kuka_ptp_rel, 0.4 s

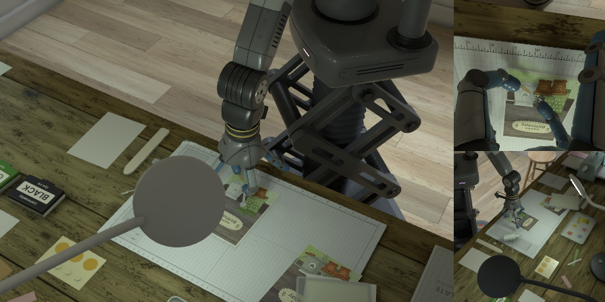R joints -46 57 83 0 40 -51, 331 325 20, 0 0 -100, -12 99 0, 33, tips 0 -23 111, 89 0 114, 0 24 111, -89 0 114. Torso joints 205. Camera 529 1074 857, -16 -70 -70, -97 23 -1

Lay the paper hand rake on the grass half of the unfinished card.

PTP_REL {A1 0.10, A2 0.90, A3 -0.26, A4 0.15, A5 -0.68, A6 -0.21}
GRIP(29.6)
